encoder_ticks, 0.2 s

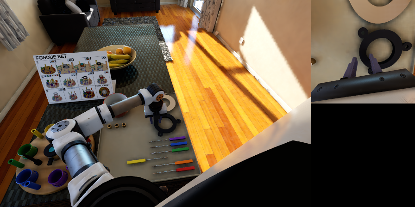R joints -23 73 97 109 108 88 -65, 619 -258 775, 0 -1 -100, -38 -92 1, 35. Torso joints 646. Base. Camera 238 -39 1434, 57 -33 -76, -50 -87 0
1788,2882,3157,3288,3277,3052,1308,35,646,0,0,2048

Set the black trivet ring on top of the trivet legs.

1786,2879,3160,3288,3281,3049,1308,35,646,0,0,2048
